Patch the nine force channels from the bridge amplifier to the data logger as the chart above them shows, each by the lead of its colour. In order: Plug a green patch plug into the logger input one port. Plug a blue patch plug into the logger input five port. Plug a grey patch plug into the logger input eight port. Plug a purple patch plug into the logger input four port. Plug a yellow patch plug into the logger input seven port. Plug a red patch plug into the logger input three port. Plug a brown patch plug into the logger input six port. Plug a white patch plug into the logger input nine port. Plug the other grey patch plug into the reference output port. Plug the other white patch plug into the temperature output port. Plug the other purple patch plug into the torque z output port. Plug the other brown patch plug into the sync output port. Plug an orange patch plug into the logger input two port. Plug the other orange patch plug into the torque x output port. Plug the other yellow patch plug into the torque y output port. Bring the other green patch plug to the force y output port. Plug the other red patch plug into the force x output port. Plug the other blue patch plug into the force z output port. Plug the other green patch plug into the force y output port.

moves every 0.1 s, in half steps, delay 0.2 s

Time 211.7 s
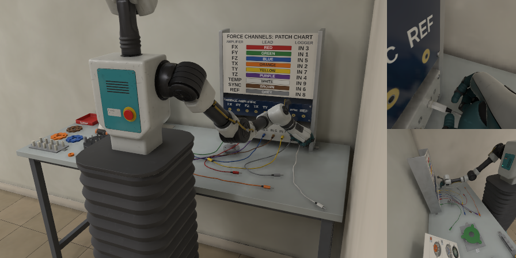C521 R621669626513587547591508460010t517529606i518565608m507543574r490540566l479539560e535622555

R486458451498512502500
R489460441496524504500
R493464440496532504500
R497472444494538505500
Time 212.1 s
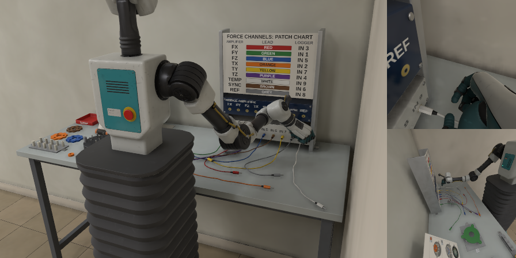C521 R619662619515588546589508455010t517529606i518565608m507543574r490540566l479539560e535626549

R497480450492540505500
R500484456493540507500
R500488458495540507500
R500490458495540507500
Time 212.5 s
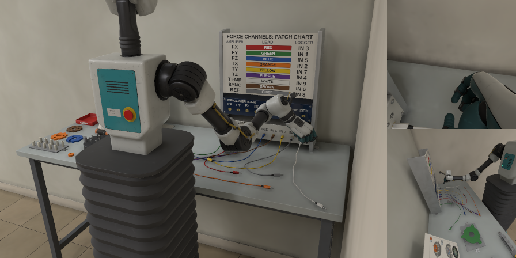C521 R619658608522590537574509434010t517529606i518565608m507543574r490540566l479539560e536627547

R500492460494540505500
R503490462492538505500
R502494460492540505500
R503492462495540507500
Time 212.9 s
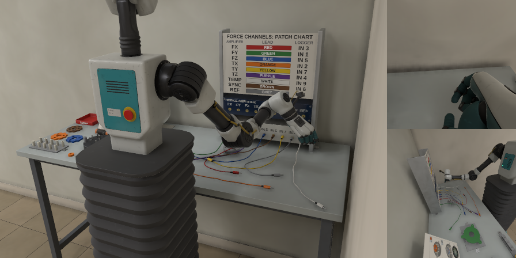C521 R620657600528592528554509416010t517529606i518565608m507543574r490540566l479539560e537624550

R503494462495540507500
R505494461495538507500
R502496460492538505500
R502494460492540505500
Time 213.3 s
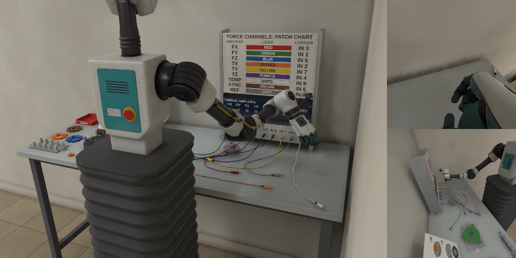C521 R622656591530594515526507404010t517529606i518565608m507543574r490540566l479539560e542618554

R502494460495540507500
R504492455495538507500
R506494451495538507500
R505494447494536505500
